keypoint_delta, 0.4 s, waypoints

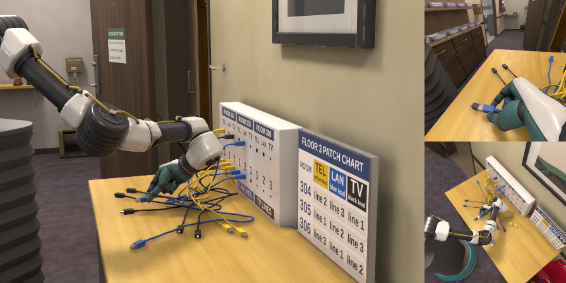R -182 449 1539, -62 76 -18, -27 1 96, 2, tips 15 34 124, 16 59 125, 7 44 68, -10 40 60, -21 40 54. Base. Camera 496, 0 19 98, 100 2 0

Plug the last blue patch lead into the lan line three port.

R502496500499500505501500497t501513496i502488496m500500496r500500497l500500498 B500500500
